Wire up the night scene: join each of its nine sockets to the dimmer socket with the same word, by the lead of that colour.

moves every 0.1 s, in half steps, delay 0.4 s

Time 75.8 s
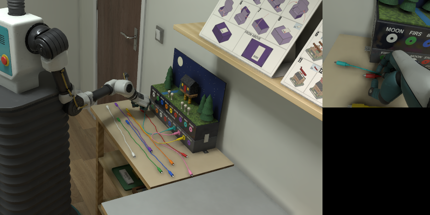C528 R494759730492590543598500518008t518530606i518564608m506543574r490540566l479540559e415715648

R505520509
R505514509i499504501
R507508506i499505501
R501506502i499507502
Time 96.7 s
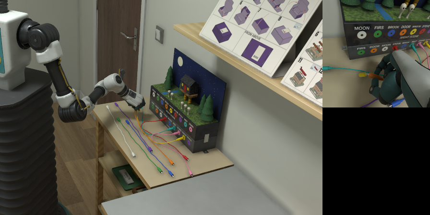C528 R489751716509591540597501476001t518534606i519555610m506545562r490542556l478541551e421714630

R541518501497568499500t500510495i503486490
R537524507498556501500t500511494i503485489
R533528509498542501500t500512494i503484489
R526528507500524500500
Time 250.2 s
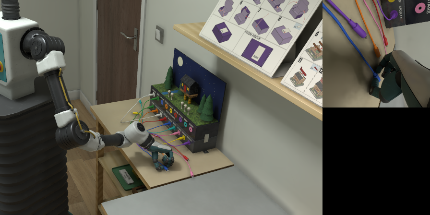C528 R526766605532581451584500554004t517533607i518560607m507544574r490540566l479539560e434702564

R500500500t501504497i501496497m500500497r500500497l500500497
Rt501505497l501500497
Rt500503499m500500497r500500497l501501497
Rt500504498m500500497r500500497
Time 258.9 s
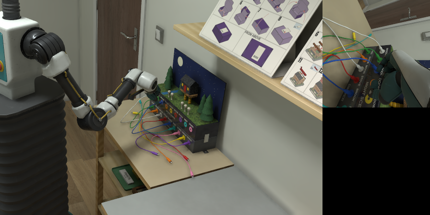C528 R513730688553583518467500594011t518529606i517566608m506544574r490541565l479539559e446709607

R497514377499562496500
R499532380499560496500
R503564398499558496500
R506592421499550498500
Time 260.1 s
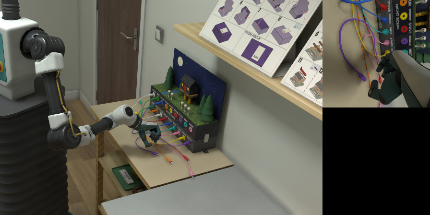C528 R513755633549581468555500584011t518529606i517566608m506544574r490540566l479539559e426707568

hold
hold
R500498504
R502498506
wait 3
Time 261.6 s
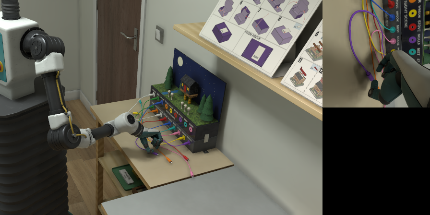C528 R515762632551580469551500586011t518529606i517566608m506544574r490540566l479539559e425708569

R498500501
Rt500505500i501495500
hold
Ri500495500
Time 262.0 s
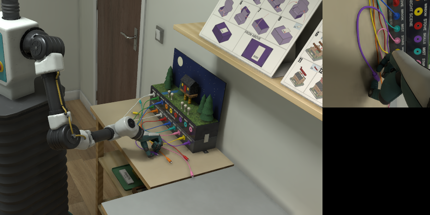C528 R516766631552580470551500586011t517529606i517566608m506544574r490540566l479539559e425709571

Ri500495500
Rt500501500i500495500
Rt500497500i501495500
Rt500496500i501495500
Ri501495500
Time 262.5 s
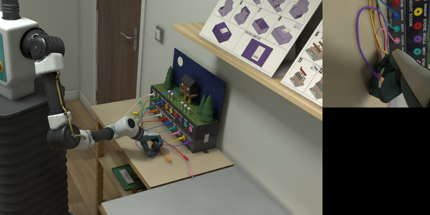C528 R516766632552580470551499586004t517533606i518561608m506544574r490540566l479539559e425709571

Ri500495500
Ri500495500
Rt500503499i500499499
Rt501505498i501498498m500500498r500500498l500500498
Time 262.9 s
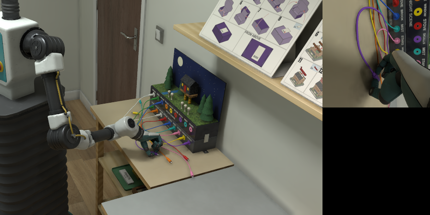C528 R516766632552580470551499586004t517531606i519556608m506544574r490540566l479539559e425709571

Rt501507497i501496497m500500497r500500497
R498500501m500500497r500500497l501500497
Rt500504498m500500497r500500497
Rm500500497r500500497l501501498
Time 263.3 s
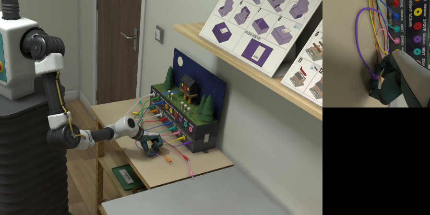C528 R516766632552580470551499586003t517531606i519554608m506543574r490540566l479539559e425709571

Rm500500497r500500497l500500498
hold
Rm500500497r500501497l500500498
R501498502
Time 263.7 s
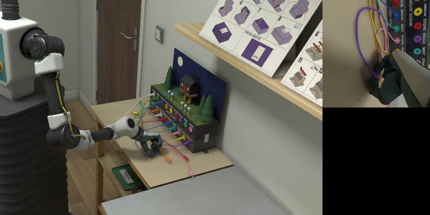C528 R516766631552580470551500586001t518533607i519556608m506544570r490540562l479540556e424709571

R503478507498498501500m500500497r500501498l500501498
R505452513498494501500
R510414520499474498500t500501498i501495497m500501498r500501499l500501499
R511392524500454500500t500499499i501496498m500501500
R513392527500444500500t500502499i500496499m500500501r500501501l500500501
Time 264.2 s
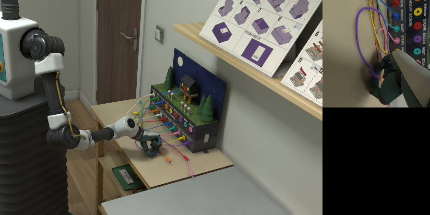C528 R516766631551580470551500586001t518533607i519556608m506544565r490541558l479540553e425709571

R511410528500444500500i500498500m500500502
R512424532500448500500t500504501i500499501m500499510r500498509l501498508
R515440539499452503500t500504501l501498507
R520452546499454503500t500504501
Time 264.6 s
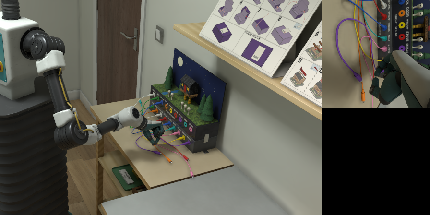C528 R518749635557580481532500595000t518533605i520552606m506545564r490542557l478541552e433700562

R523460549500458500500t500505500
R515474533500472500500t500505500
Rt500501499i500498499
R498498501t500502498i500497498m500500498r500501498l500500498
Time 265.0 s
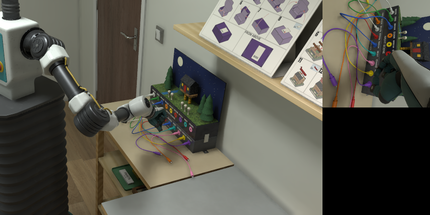C528 R521736642560580501498501600000t518538606i519551607m506543573r490540565l479539559e453676552

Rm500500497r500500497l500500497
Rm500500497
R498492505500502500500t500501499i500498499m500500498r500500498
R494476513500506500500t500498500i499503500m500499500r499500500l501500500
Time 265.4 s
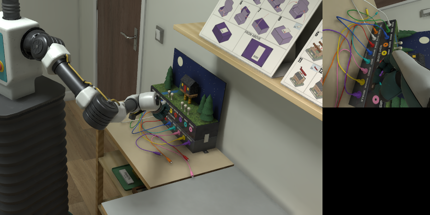C528 R524732648559580511481501598000t517540607i519552608m506543574r490540566l479539560e460671555

R491462521500514500500t500492501i499510501m500500502r500500502l500500502
R490456525500526500500t500489501i498514500r500500502
R492460523501534502500t500491501m500500502r500500502l500500502
R492468518501530502500t500495500m500500502r500500502
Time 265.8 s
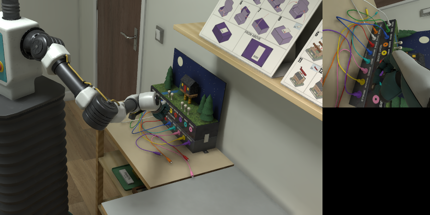C528 R524731648559580510482500598000t517539606i519551607m506543571r490540563l479539557e460671555

R494476513500520500500t500499499
hold
R500494504499504498500
R499498503
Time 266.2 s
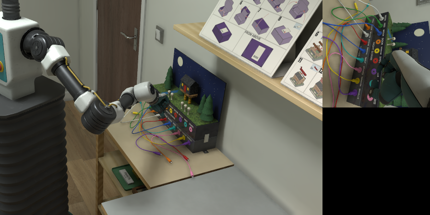C528 R522724652559581500500500600010t517529607i518565607m507543573r490540565l479539559e458677558

R499498503500500500500
hold
hold
hold
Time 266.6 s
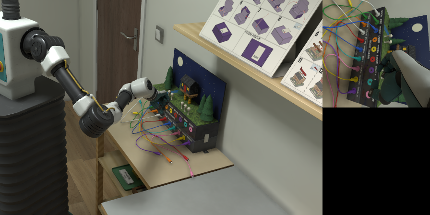C528 R522722653559581496507500600011t517529606i517566607m507543574r490540566l479539559e456683561

B501503493
B504508477
B507514459
B510518447
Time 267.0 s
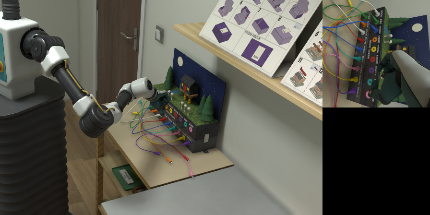C528 R522722653559581496506500600011t517529606i517566607m507543574r490540566l479539559e456683561

B510520443
B509519448
B507514461
B504506481
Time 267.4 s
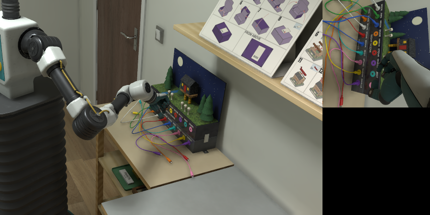C528 R522722643558581491515500599011t517529606i517566607m507543574r490540566l479539559e450683559

hold
hold
hold
hold
